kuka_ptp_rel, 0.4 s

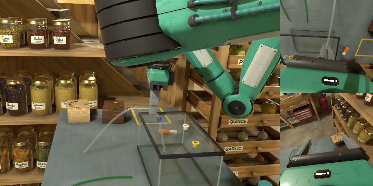R joints 7 17 18 131 -148 82 -5, 564 -365 293, 85 14 -51, 13 -99 -5, 110. L joints 75 -5 -98 92 72 -85 105, 434 -171 146, 5 1 -100, 12 -99 0, 5. Torso joints 761. Camera 438 537 414, 5 -95 -30, -100 -6 5

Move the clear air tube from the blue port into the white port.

L: PTP_REL {A1 2.82, A2 -1.34, A3 -1.24, A4 4.37, A5 -4.85, A6 -2.67, A7 6.49}
L: GRIP(0.0)
